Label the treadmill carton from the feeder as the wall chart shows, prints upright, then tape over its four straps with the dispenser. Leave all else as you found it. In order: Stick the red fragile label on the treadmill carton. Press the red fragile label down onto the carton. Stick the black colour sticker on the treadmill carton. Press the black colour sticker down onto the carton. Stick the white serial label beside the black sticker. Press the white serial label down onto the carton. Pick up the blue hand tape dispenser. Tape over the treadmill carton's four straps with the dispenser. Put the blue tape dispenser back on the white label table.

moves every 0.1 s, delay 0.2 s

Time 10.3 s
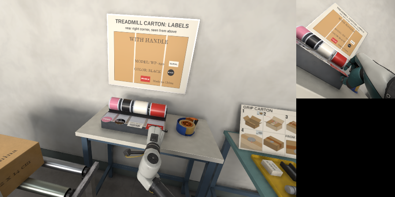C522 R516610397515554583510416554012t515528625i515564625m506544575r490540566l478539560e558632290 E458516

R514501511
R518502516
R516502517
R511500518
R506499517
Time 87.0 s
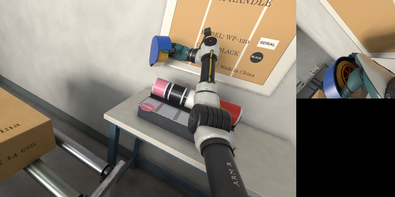C528 R520521419401515497496494600096t516478617i521611619m504614620r488619614l472612597e557553321 E458516

B518480591
B518480591
B517481589
B517481589
B517481587
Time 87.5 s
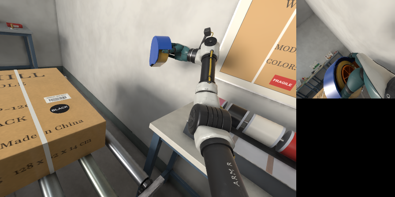C528 R520521419401515497496494600096t516478617i521611619m504614620r488619614l472612597e557553321 E458516

B517481585
B516482583
B515483579
B514483577
B514484572
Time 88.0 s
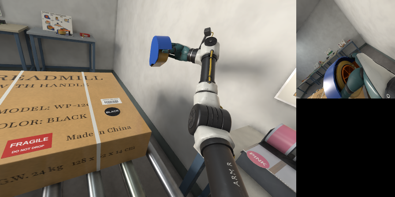C528 R520521418401515497496494600096t516478617i521611619m504614620r488619614l472612597e557553321 E458516

B513485568
B512486564
B511487559
B510488553
B509489547
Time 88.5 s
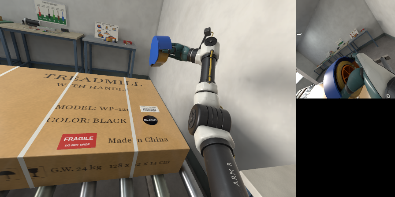C528 R520521418401515497496494600096t516478617i521611619m504614620r488619614l472612597e556553321 E458516

Ri498479505m501486502 B508491541
B507492535
B505493529
B504495522
B503497515
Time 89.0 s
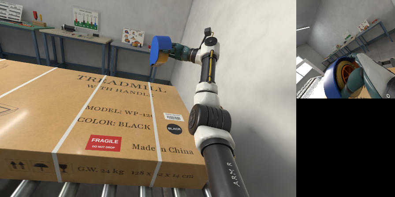C528 R520521418401515497496494600096t516478617i521611619m504614620r487619614l472612597e555553322 E458516

B501498509
hold
hold
hold
hold
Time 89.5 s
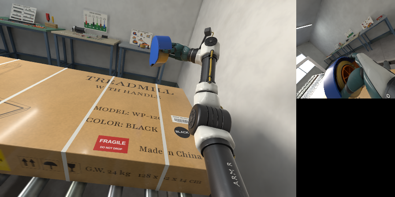C528 R520521418401515497496494600096t516478617i521611619m504614620r487619614l472612597e553553323 E458516

hold
hold
hold
R502509512496507502500
R505521528492515505500
R507532538490520506500
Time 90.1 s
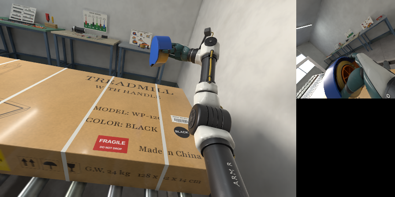C528 R520521419401515498497494600096t516478617i521611619m504614620r487619614l472612597e553553323 E458516

R510533537491521506500
R512534534493521506500
R514535532494522505500
R516537530496522505500
R516537526497521504500
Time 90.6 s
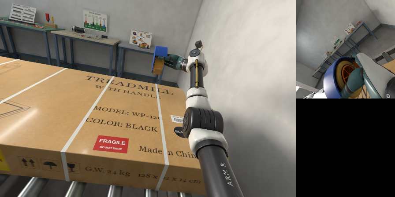C528 R526538440405507530531509595096t516478617i521611619m504614620r487619614l472612597e549558324 E458516

R511535516498515503500
R505530506
R501524500
R500520498
R500515496
